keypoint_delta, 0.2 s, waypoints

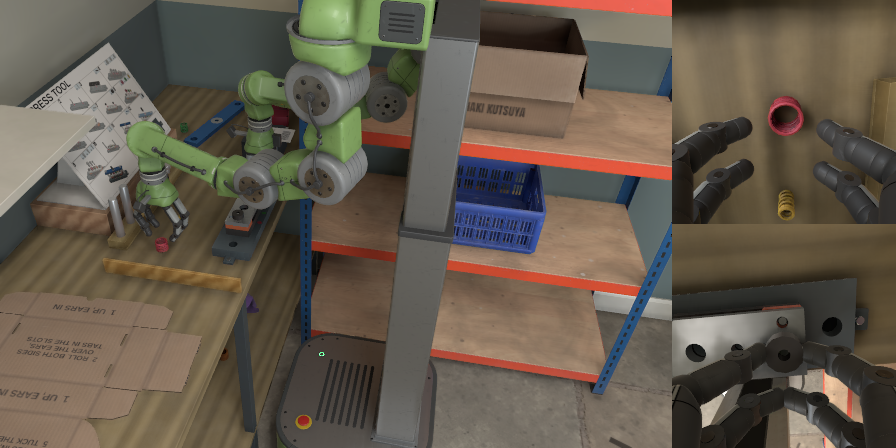R -166 897 1342, 0 100 0, 25 0 97, 21, tips 18 -18 147, 18 19 146, -18 5 142, -18 -6 142. L -393 938 1163, 1 100 0, -96 1 28, 47, tips 18 32 147, 18 -32 147, -18 -32 147, -18 32 146. Base. Camera 985, 2 62 79, 100 -3 0

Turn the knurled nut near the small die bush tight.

R501500502505499513495499486t500506498i500492498m500495498r500505498 L500500500496500501504500499t500500500i500500500m500500500r500500500 B500500500
